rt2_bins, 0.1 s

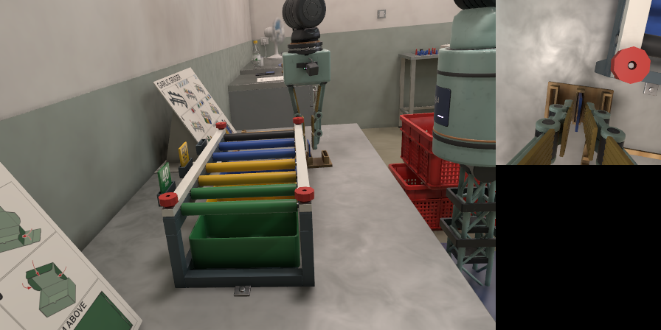R 568 247 71, 0 0 -100, 100 5 0, 18. Base. Camera 601 1302 372, 13 -94 -32, -99 -10 -9

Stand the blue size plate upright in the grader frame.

0 128 128 128 128 128 128 255 128 128 128
